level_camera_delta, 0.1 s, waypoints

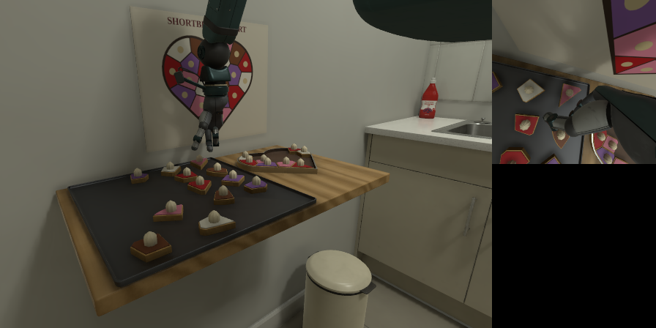R -87 176 689, 7 80 -60, -9 61 79, 0, tips 58 27 118, 20 43 118, 5 40 64. Base. Camera 234, 0 30 96, 100 1 0

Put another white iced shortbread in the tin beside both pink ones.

R469500493501513501500t500500500i500500500m500500500 B500500500
